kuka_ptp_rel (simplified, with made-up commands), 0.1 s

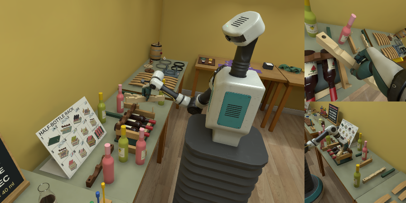R joints 17 26 101 6 -91 45, 489 -420 209, 0 10 -100, 72 -69 -7, 18, tips 15 31 124, 21 65 125, 4 63 125, -13 61 122, -27 61 109. Torso joints 441. Base. Camera 137 825 902, 21 -85 -48, -96 -27 7

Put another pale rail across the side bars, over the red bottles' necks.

PTP_REL {A1 -0.92, A2 -0.66, A3 2.37, A4 1.13, A5 -0.68, A6 -3.12}
GRIP(3.9)
